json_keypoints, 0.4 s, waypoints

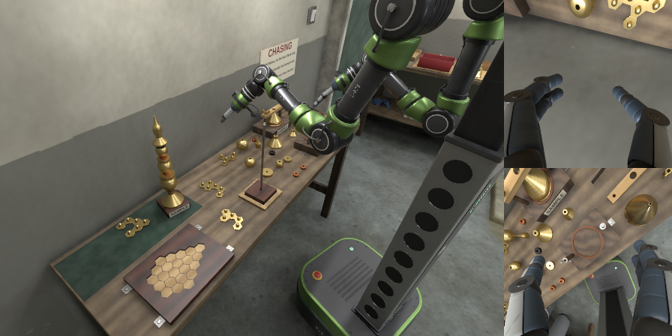R 474 -121 214, 32 6 -95, -32 -93 -17, 126, tips 0 -75 146, 12 74 147, -12 74 147. L 662 294 205, 67 5 -74, -29 94 -20, 74, tips 0 46 146, 12 -45 147, -12 -45 147. Base. Camera -238 851 736, 63 -48 -61, -59 -81 2
{"right": {"points": [435.4, -128.4, 327.5, 497.1, -53.4, 226.0, 450.0, -189.6, 201.8], "thumb": [0.0, -74.9, 145.6], "index": [11.5, 73.6, 146.7], "middle": [-11.5, 73.6, 146.7]}, "left": {"points": [581.9, 287.7, 293.7, 648.7, 337.6, 195.4, 675.8, 249.9, 214.0], "thumb": [0.0, 45.9, 145.7], "index": [11.5, -44.8, 146.9], "middle": [-11.5, -44.8, 146.9]}, "base": [0.0, 0.0, 0.000]}

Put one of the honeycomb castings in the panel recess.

{"right": {"points": [435.6, -128.2, 327.1, 497.3, -53.2, 225.6, 450.1, -189.4, 201.5]}, "left": {"points": [607.9, 321.7, 262.7, 656.8, 353.1, 147.6, 653.3, 259.6, 159.2], "thumb": [0.0, 46.5, 146.0], "index": [11.5, -45.2, 146.9], "middle": [-11.5, -45.2, 146.9]}}
